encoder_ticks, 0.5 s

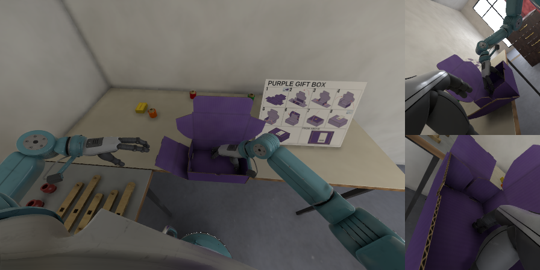R joints 48 18 -59 91 56 -62 -22, 459 17 795, 1 2 -100, 26 97 2, 96, tips 16 -9 122, 21 105 125, 5 105 125. L joints -30 40 41 123 112 -69 -65, 315 329 922, 27 -40 -88, -49 73 -48, 96, tips 15 12 123, 22 -106 124, 4 -106 125. Torso joints 284. Base. Head 17 50. Camera 149 23 1335, 61 19 -77, 30 -96 0
2599,2255,1379,3086,2687,1341,1801,96,16,-9,122,21,105,125,5,105,125,1702,2504,2519,3453,3319,1260,1307,96,15,12,123,22,-106,124,4,-106,125,284,0,0,2048,2244,2617

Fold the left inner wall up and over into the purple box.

2598,2252,1373,3071,2687,1337,1796,95,14,-7,123,21,106,124,5,101,127,1752,2490,2357,3413,3218,1311,1279,96,15,12,123,21,-105,124,4,-106,125,284,0,0,2048,2243,2617
